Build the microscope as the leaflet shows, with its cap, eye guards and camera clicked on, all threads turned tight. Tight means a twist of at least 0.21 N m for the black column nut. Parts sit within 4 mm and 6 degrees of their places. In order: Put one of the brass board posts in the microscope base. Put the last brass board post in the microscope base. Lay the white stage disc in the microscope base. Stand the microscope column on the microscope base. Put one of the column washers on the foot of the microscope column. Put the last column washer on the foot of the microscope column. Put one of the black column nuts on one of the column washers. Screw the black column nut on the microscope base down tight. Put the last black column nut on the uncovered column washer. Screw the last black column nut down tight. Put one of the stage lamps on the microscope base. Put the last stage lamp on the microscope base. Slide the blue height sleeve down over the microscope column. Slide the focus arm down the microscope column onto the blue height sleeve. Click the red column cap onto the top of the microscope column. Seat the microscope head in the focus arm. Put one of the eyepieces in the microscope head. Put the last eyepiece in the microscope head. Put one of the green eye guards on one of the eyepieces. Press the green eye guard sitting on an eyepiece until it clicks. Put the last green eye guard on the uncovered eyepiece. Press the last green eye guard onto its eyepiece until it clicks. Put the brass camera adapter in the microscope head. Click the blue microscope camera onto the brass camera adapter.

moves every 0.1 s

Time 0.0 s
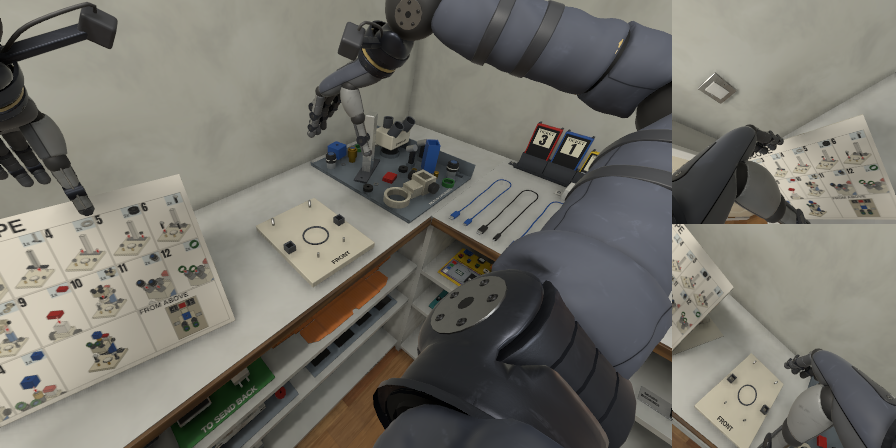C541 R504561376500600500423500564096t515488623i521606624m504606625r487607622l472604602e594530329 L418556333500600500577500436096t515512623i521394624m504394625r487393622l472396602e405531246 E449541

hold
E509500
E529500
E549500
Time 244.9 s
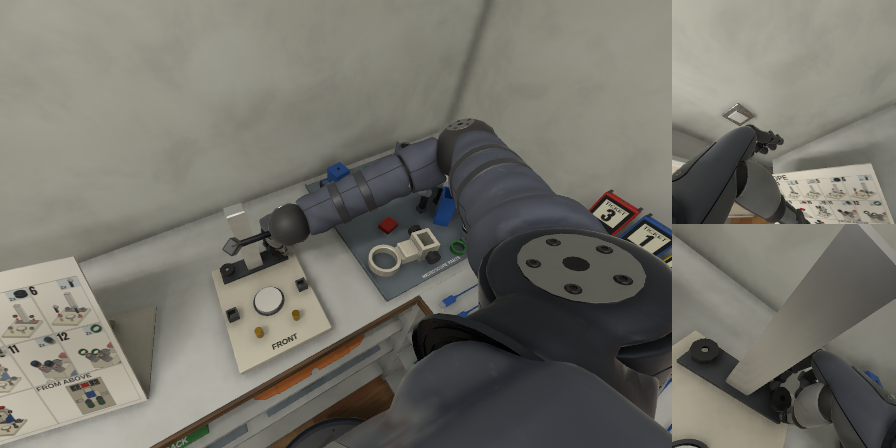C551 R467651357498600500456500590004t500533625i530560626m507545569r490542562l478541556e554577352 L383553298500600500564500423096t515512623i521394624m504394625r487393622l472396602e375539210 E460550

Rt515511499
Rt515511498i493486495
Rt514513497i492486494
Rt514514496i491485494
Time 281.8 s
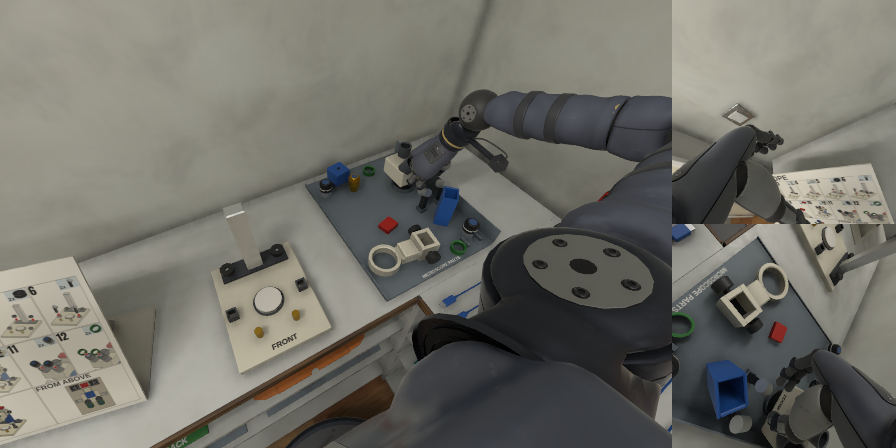C551 R562631397526583549415544471034t515523624i523571625m506571626r490540566l478539560e609553321 L383553298500600500564500423096t515512623i521394624m504394625r487393622l472396602e375539210 E460550

hold
R500509500500501500500
R499518500501502500500
R499522500
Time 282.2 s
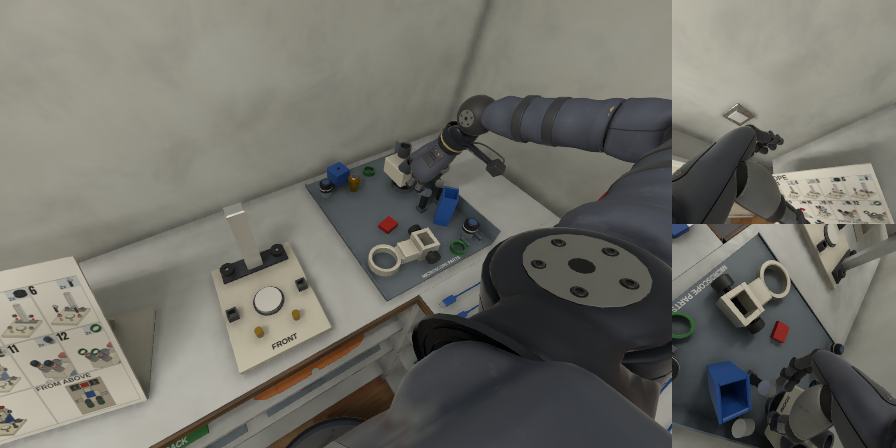C551 R562635397527583549414544472034t515523624i523571625m506571626r490540566l478539560e608553322 L383553298500600500564500423096t515512623i521394624m504394625r487393622l472396602e375539210 E460550

R500522499
R500518499
R500513499
R500506500
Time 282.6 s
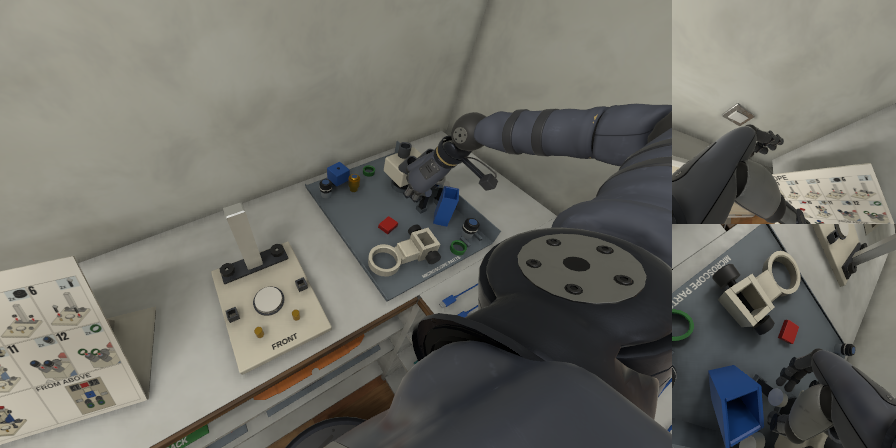C551 R562643396527583549414544473034t515523624i523571625m506571626r490540566l478539560e607554324 L383553298500600500564500423096t515512623i521394624m504394625r487393622l472396602e375539210 E460550

hold
R500500500
Rt500505500i500496500m500495500
Rt500506500i500495500
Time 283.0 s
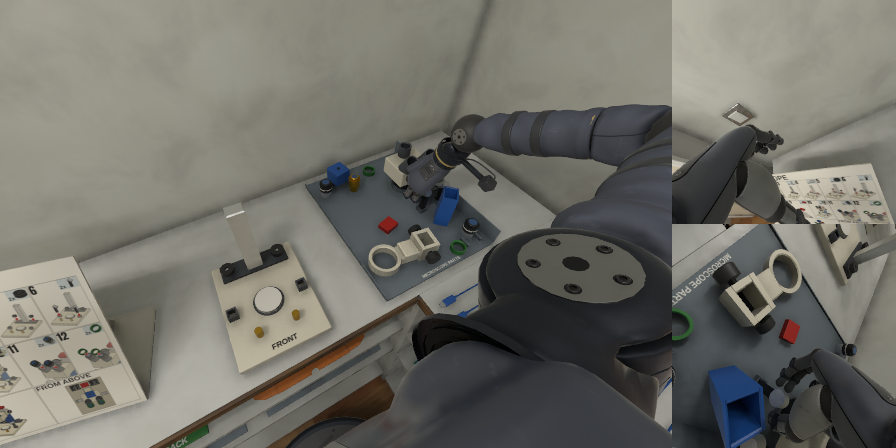C551 R562643397527583549414544473029t515525625i523569626m506569626r490540566l478539560e607554325 L383553298500600500564500423096t515512623i521394624m504394625r487393622l472396602e375539210 E460550

Rt500506500i500495500m500494500
Rt500505500i500495500m500494500
Rt500505500i500495500m500494500
Rt500499500i500494500m500500499
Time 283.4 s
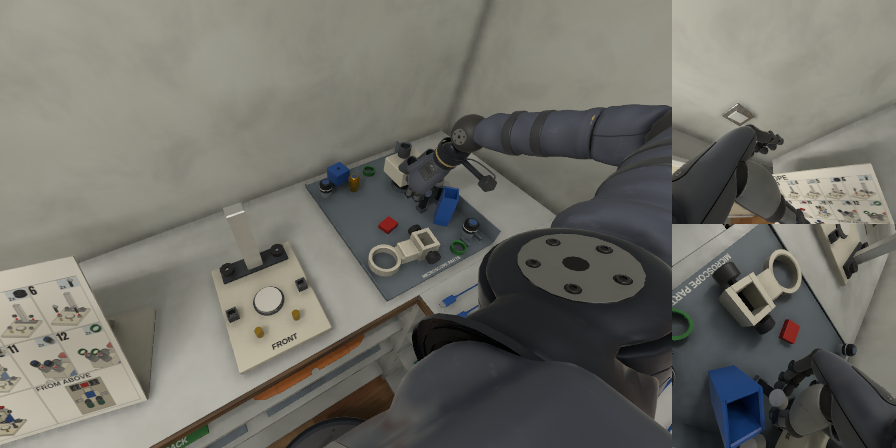C551 R562643397527583549414544473020t515529625i524563626m506564626r490540566l478539560e607554325 L383553298500600500564500423096t515512623i521394624m504394625r487393622l472396602e375539210 E460550

Ri500494500
Rt500506498i500498499m500496498
Rt501517496i499496498m500492498r500500498l501500498
Rt502523493i499493497m500489497r500500497
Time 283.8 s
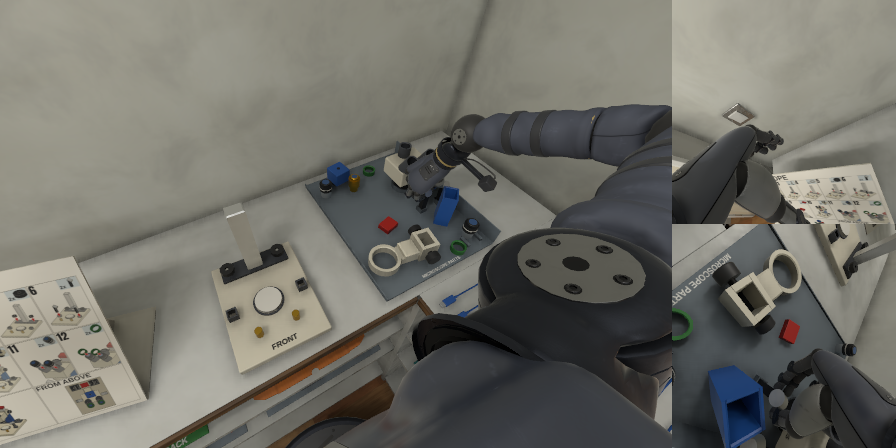C551 R562643397527583549414544473018t515530624i524561625m506563625r490540565l479539559e607554325 L383553298500600500564500423096t515512623i521394624m504394625r487393622l472396602e375539210 E460550

Ri499491497r500500497l501501497
Rm499489496r500500497
R501500500r500500497l501500497
R501495500i498491497r500500497l500500498
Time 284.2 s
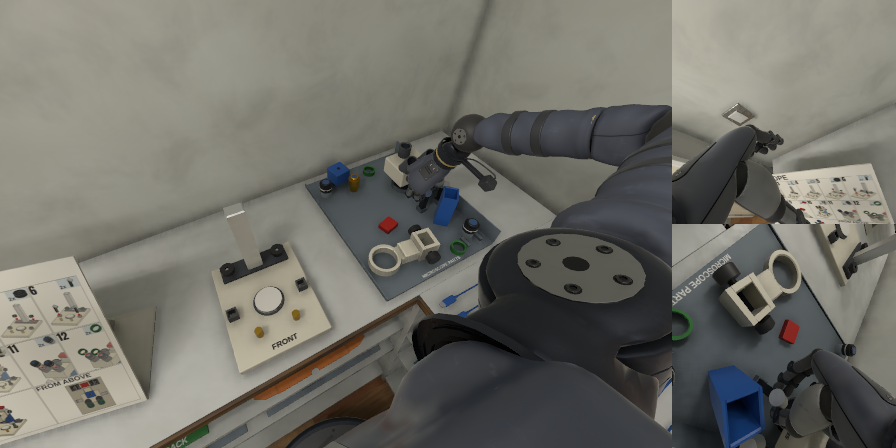C551 R562643396527583549414544473017t515531624i524561625m506563626r490540561l479539555e607554325 L383553298500600500564500423096t515512623i521394624m504394625r487393622l472396602e375539210 E460550

R500490500
R500486500500500500500t503521493i498490496m499487494r500501497l500500498
R500484500i498489496l500501498
R500483499r500501497l500501498
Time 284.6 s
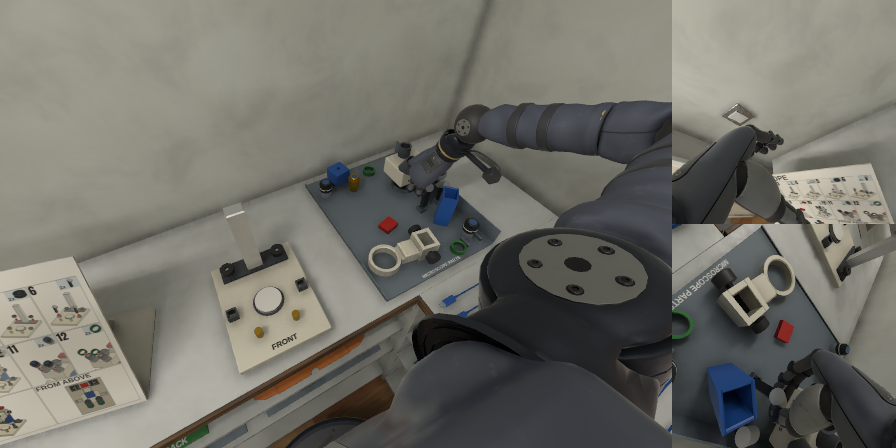C551 R562637397526583549414544472016t516531624i524561625m506562625r490541558l478540553e608553323 L383553298500600500564500423096t515512623i521394624m504394625r487393622l472396602e375539210 E460550

R499487499t502521493l500501498
hold
Rr500501499l500501499
R500501500
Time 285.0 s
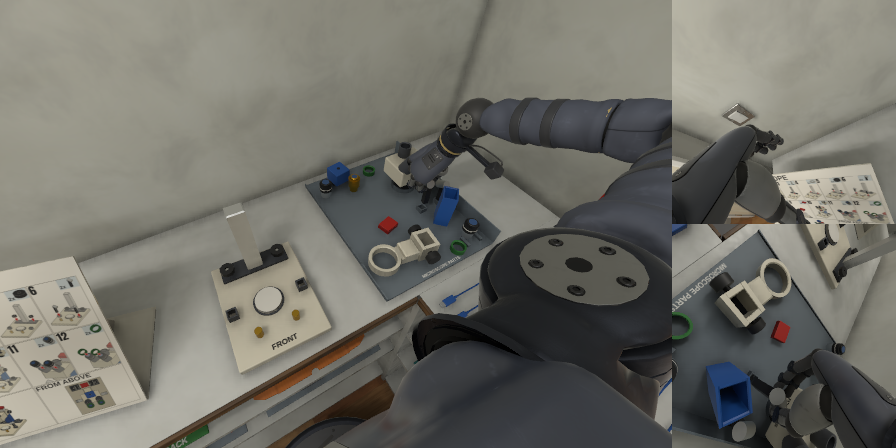C551 R562635396527583549414544472016t516531624i524561625m505562625r490542556l478541551e608553322 L383553298500600500564500423096t515512623i521394624m504394625r487393622l472396602e375539210 E460550

hold
Rr499502499
hold
R494498496
R484495489500501500500
